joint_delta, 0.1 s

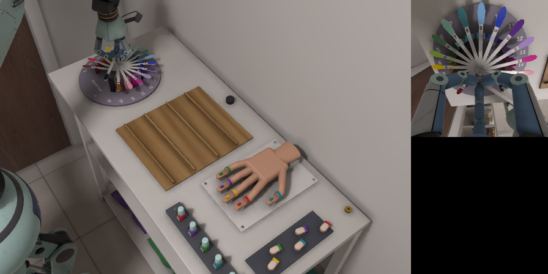R joints -31 42 84 -5 47 161, 481 303 891, 1 1 -100, -60 -80 -2, 10, tips 0 -13 133, 11 6 133, -12 6 132. Torso joints 281. Base. Camera 78 -766 1829, 37 52 -77, 82 -57 0

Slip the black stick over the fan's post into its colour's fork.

R503491530508455507490t500502498i496498497m504498498 B500500500
